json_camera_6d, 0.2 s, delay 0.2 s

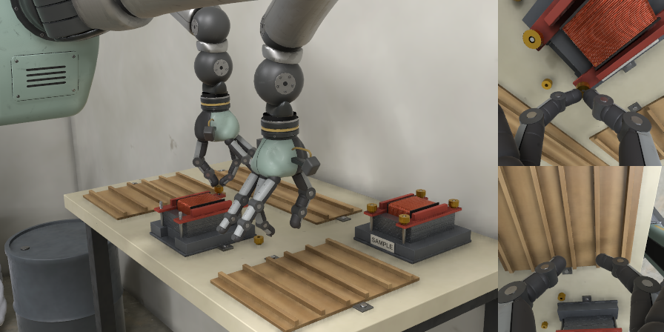R 55 93 1048, 4 96 28, -83 19 -53, 34, tips 0 -27 145, 23 102 129, 0 25 146, -23 101 131. L -61 26 1334, 4 96 27, -98 -1 20, 0, tips 0 12 145, 23 -101 131, 0 -6 145, -23 -102 129. Base. Camera 470, -3 -96 -27
{"right": {"position": [0.055, 0.093, 1.048], "rotation": [0.560, 0.209, -0.801, -0.827, 0.186, -0.530], "gripper": 0.034, "thumb": [0.000, -0.027, 0.145], "index": [0.023, 0.102, 0.129], "middle": [0.000, 0.025, 0.146], "ring": [-0.023, 0.101, 0.131]}, "left": {"position": [-0.061, 0.026, 1.334], "rotation": [-0.196, 0.271, -0.942, -0.980, -0.014, 0.200], "gripper": 0.000, "thumb": [0.000, 0.012, 0.145], "index": [0.023, -0.101, 0.131], "middle": [0.000, -0.006, 0.145], "ring": [-0.023, -0.102, 0.129]}, "base": [0.000, 0.000, 0.000]}

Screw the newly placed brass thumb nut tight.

{"right": {"position": [0.055, 0.091, 1.048], "rotation": [0.563, 0.207, -0.800, -0.826, 0.187, -0.532], "gripper": 0.034, "thumb": [0.000, -0.026, 0.145], "index": [0.023, 0.102, 0.129], "middle": [0.000, 0.025, 0.146], "ring": [-0.023, 0.103, 0.128]}, "left": {"position": [-0.063, 0.032, 1.336], "rotation": [-0.913, 0.141, -0.383, -0.406, -0.235, 0.883], "gripper": 0.006, "thumb": [0.000, 0.011, 0.145], "index": [0.023, -0.104, 0.128], "middle": [0.000, -0.012, 0.149], "ring": [-0.023, -0.102, 0.129]}, "base": [0.000, 0.000, 0.000]}
